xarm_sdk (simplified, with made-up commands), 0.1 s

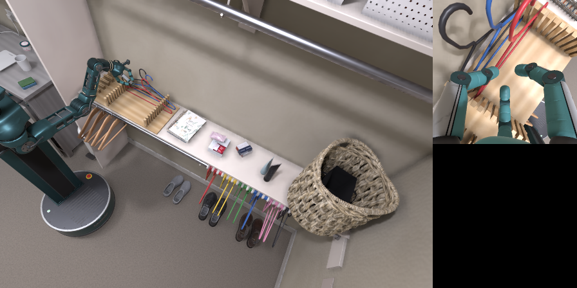R 138 665 1173, 41 36 -84, 30 -92 -25, 32, tips 0 -20 153, 23 14 152, -23 13 153. Base. Camera 1132 -73 2320, -21 51 -83, 82 56 14
arm.set_servo_cartesian([137.9, 665.3, 1173.5, -163.1, -29.2, 9.3])
arm.set_gripper_position(187)
arm.move_thumb(0.0, -19.8, 152.5)
arm.move_index(23.4, 13.5, 152.5)
arm.move_middle(-23.2, 13.4, 152.6)
base.move(0.0, 0.0, 0.0)

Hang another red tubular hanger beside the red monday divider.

arm.set_servo_cartesian([134.4, 682.3, 1158.1, -163.1, -29.8, 7.2])
arm.set_gripper_position(188)
arm.move_thumb(0.0, -19.0, 152.4)
arm.move_index(22.9, 12.8, 152.8)
arm.move_middle(-22.8, 13.7, 152.4)
